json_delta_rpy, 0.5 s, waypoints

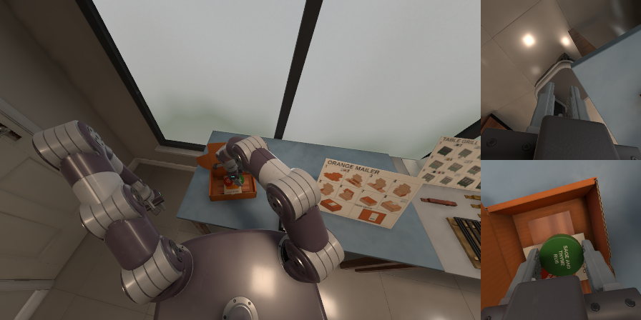R 466 -41 111, -3 -29 -96, -100 8 1, 57. L 323 349 133, -2 -5 -100, 53 -85 3, 20. Base. Camera 17 -4 880, 60 -6 -80, -9 -100 0

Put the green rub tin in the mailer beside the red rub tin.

{"right": {"position": {"x": 0.7, "y": 6.8, "z": -69.8}, "rotation": {"roll": 0.3, "pitch": -0.2, "yaw": 0.0}, "grip": 0.46}, "left": {"position": {"x": 0.2, "y": -0.2, "z": 0.1}, "rotation": {"roll": -0.1, "pitch": 0.0, "yaw": 0.0}}, "base": {"forward": 0.1, "left": 0.0, "turn_left": 0.0}}
